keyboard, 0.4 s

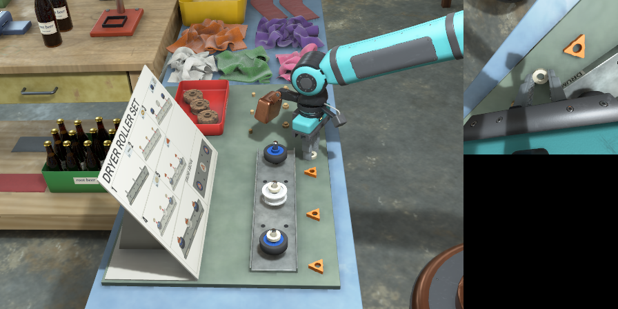R 142 857 1127, 0 100 0, -57 0 -82, 26. Camera 882, -4 60 80, 100 7 0

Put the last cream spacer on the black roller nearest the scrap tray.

> a4 r32 s1 x26
